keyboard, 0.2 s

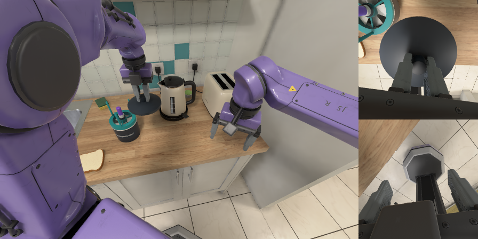R 161 349 256, 0 100 0, 90 0 -44, 94. L -138 301 419, 0 100 0, 100 0 3, 23. Base. Camera 1483, 0 71 70, 100 0 0

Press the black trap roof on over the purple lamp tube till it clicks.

L> a42 r12 w13 q8 x22
